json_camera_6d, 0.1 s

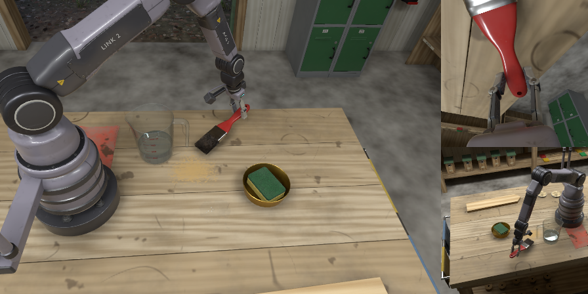R 59 -113 993, 17 57 81, -71 -50 50, 29. Camera 732, 6 -66 -75
{"arm": {"position": [0.059, -0.113, 0.993], "rotation": [-0.682, 0.657, -0.320, -0.711, -0.495, 0.499], "gripper": 0.029}}

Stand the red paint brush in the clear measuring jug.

{"arm": {"position": [0.056, -0.127, 0.978], "rotation": [-0.646, 0.720, -0.255, -0.730, -0.483, 0.484], "gripper": 0.000}}
